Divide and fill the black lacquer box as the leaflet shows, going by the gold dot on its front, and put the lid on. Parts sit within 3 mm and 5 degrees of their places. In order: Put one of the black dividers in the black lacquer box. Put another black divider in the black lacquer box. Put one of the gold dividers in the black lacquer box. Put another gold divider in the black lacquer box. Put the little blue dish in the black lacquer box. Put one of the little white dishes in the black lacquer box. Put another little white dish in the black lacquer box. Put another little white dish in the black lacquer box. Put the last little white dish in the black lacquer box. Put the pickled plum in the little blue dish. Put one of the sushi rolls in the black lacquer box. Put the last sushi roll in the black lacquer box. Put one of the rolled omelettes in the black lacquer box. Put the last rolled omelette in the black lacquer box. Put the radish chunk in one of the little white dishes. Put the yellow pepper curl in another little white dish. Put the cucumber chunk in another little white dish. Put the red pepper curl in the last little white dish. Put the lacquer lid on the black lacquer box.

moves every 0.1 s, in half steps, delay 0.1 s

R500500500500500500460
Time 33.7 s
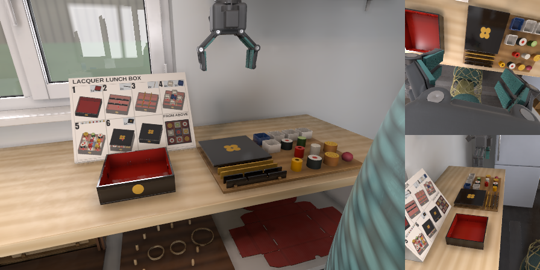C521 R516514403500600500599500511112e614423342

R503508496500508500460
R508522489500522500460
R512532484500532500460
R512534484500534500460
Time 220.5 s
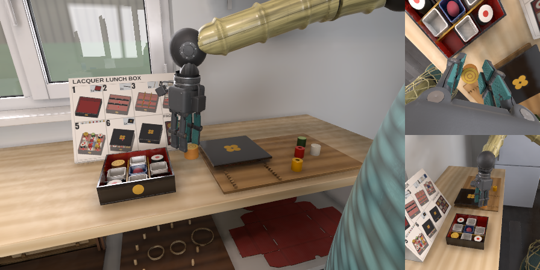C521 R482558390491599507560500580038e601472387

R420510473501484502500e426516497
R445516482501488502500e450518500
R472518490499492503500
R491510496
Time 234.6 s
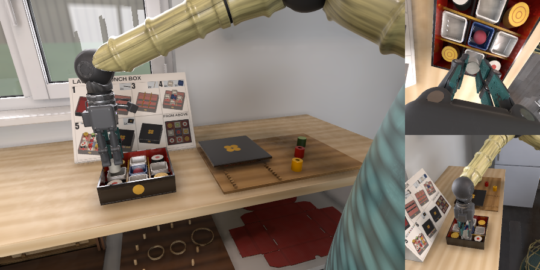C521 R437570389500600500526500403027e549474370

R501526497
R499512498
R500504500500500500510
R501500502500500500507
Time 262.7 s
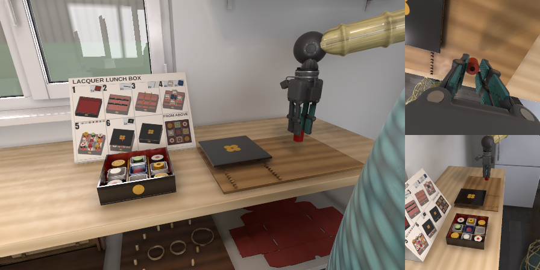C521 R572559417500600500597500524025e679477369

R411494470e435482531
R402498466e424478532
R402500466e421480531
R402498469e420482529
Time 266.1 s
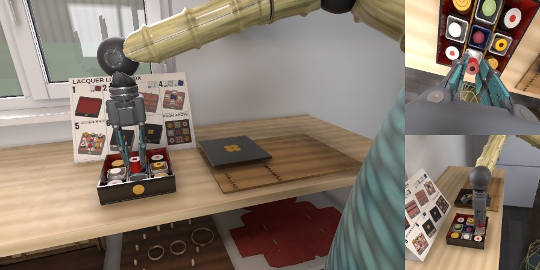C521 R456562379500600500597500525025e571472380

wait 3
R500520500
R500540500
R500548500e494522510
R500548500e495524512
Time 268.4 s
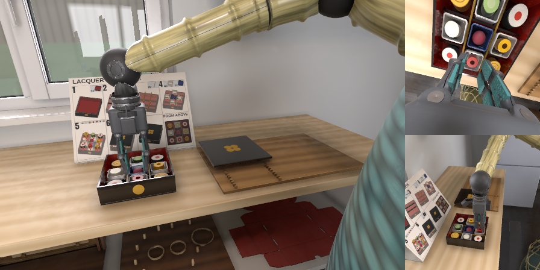C521 R456566379500600500597500525034e570474381

R498492501
hold
hold
B499500500
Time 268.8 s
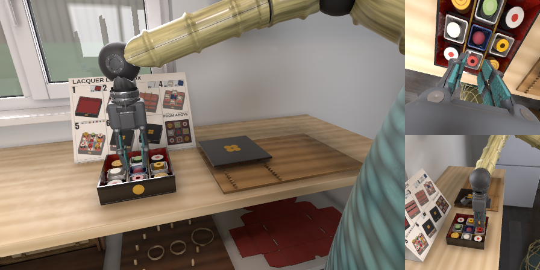C521 R456564379500600500597500525034e571473381

B492500500
B478500500
B464500501
B454500501
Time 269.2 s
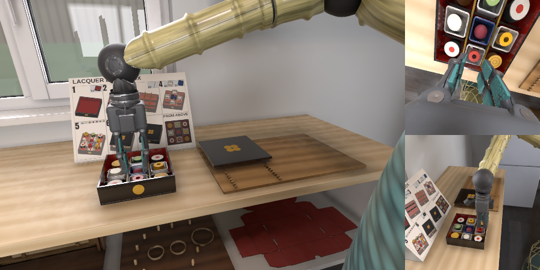C521 R457565373500600499597500525034e572473376

B447500501
B446500501
B450500501
B458500501
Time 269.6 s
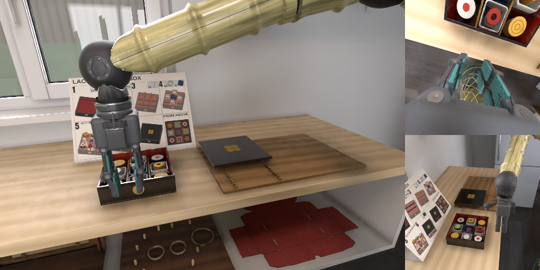C521 R459564349500600500597500525034e574473354

B470500501
B485500500
hold
hold
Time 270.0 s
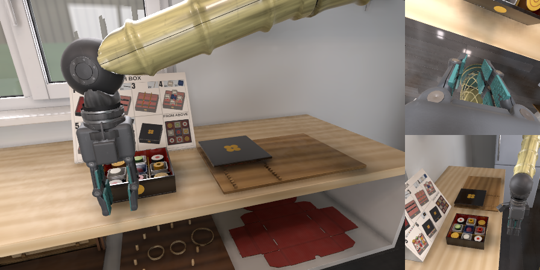C521 R460564338500600500597500525034e575473341

hold
hold
hold
hold
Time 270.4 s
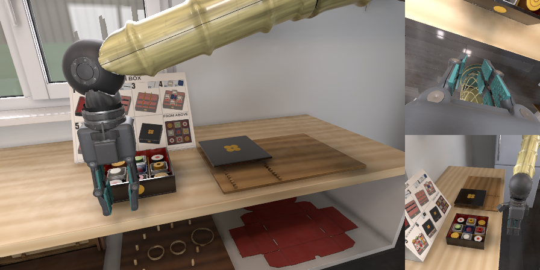C521 R460564339500600500597500525034e575473341

hold
hold
R491508487493500513500
R480518475484498525500
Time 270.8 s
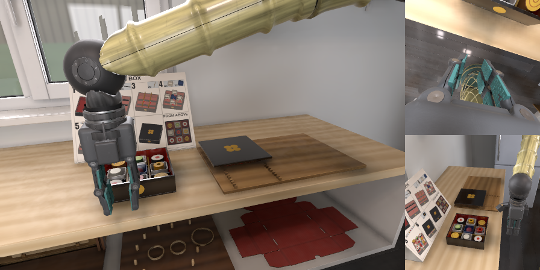C521 R459565338496600498597504525034e577474342

R479518473479498529500
R479512477480500531500e547554541
R480506479481502533500e550554539
R481504481482504535500e551556536
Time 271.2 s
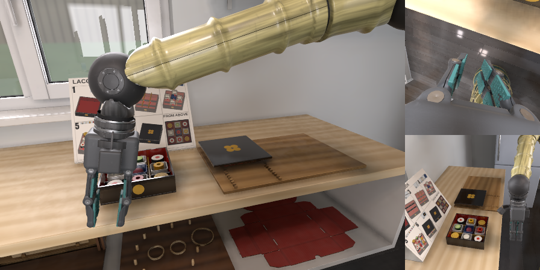C521 R455568333477596486594526524034e583482348

R481500485482506535500e552554533
R482496492484508534482e549548528
R484492495486510533500e550546525
R486490499487512534500e548544522
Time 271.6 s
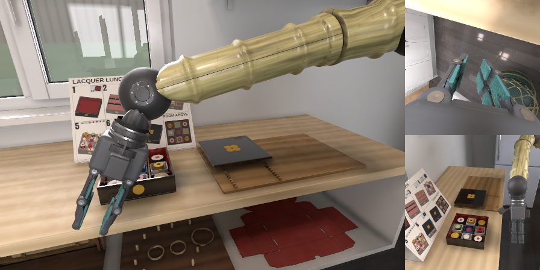C521 R450567331451584476584553513016e596495356

R488488504487514534500e548536517
R490488507488516533500e546528514
R493486517492520532500e543512509
R497484524493522529500
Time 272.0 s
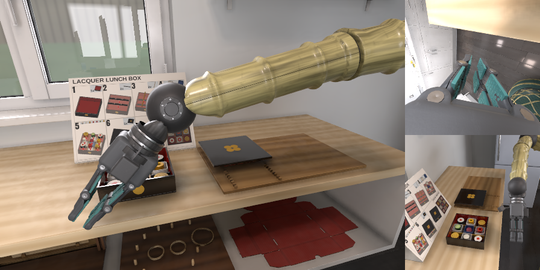C521 R448565332431569477571571501016e604500358

R502482529495522528500
R504486528496522527500
R504490520497518520500
R507492517498514513500e459362436
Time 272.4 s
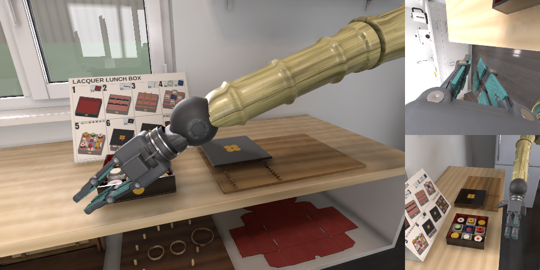C521 R449562338416553487554583488016e609490356

R508494519497512511500e443364424
R508492523499512512500e439384421
R514492531499516512500e437398420
R522488545501524515500e444414426
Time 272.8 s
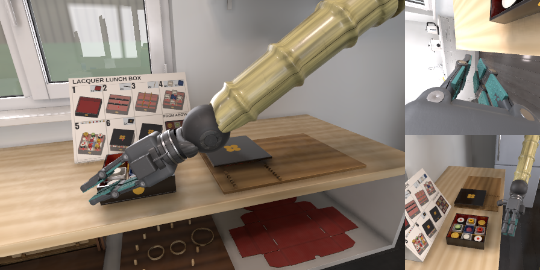C521 R451560344410543496543588481016e595458337

R528488553502530517500
R534494554502532517500
R542498557503534514500
R547500559504534512500e468470462
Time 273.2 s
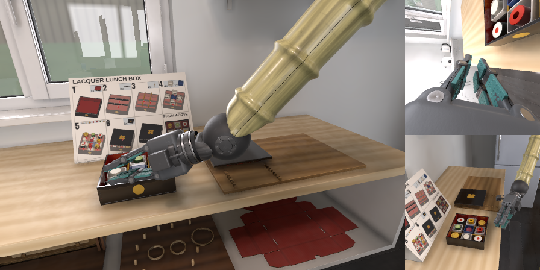C521 R458558354407533515528592474016e589449328

R554502557504536512500
R559506555505536509500
R565510554506536506500e473484471
R569510552505538504500
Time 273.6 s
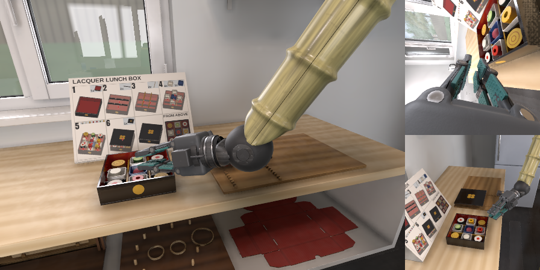C521 R470558367412524540514595472016e584444322

R571512548505538502500
R577516545506538499500e472492481
R584518541506538499500e495500498
R586518538505536497500e517506514
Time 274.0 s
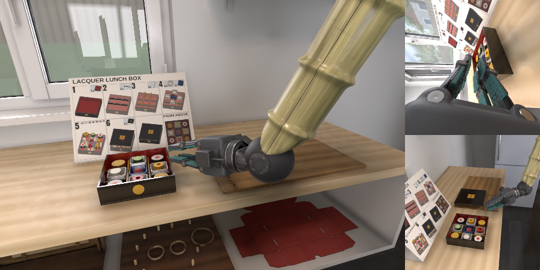C521 R487560378426521564504596474016e579442317

R591522535504536495500
R593522529505538493500
R591522521504536491500
R589520513503534489500e516506512
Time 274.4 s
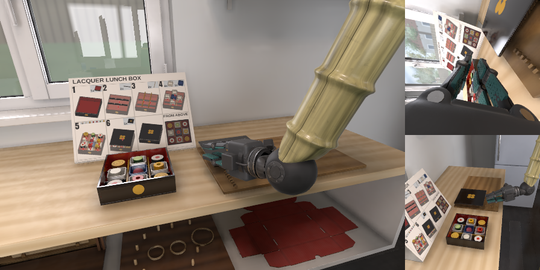C521 R508564386447520582501597478016e580442318

R591522513503534489500e518508517
R588526512503534489500e492508506
R567532511503526489500e477516508
R540546515501516493500e477532524
